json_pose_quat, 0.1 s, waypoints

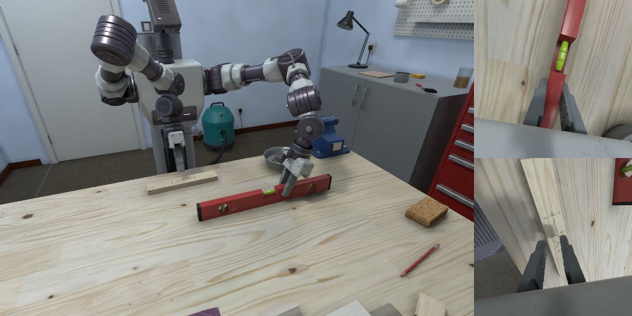R 380 -32 41, 41 0 -91, 91 1 41, 26. L 599 246 23, 0 -34 -94, -100 0 0, 21. Camera 1189 -123 519, -83 31 -47, 35 94 -1
{"right": {"position": [0.380, -0.032, 0.041], "rotation": [0.146, 0.689, 0.695, 0.147], "gripper": 0.026}, "left": {"position": [0.599, 0.246, 0.023], "rotation": [0.122, 0.696, -0.697, 0.122], "gripper": 0.021}}

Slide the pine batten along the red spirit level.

{"right": {"position": [0.385, -0.032, 0.030], "rotation": [0.146, 0.692, 0.691, 0.147]}, "left": {"position": [0.599, 0.247, 0.022], "rotation": [0.120, 0.696, -0.696, 0.130], "gripper": 0.000}}
